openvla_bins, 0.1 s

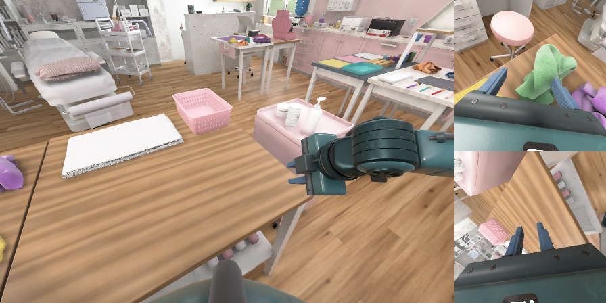R 159 51 431, -20 26 94, 0 96 -27, 28. L -903 138 482, -71 26 65, 38 -64 66, 90. Base. Head 0 40. Camera 1281, 0 -77 -64

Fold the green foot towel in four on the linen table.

128 129 129 128 128 128 65 128 129 129 128 128 128 210 128 128 128 128 128
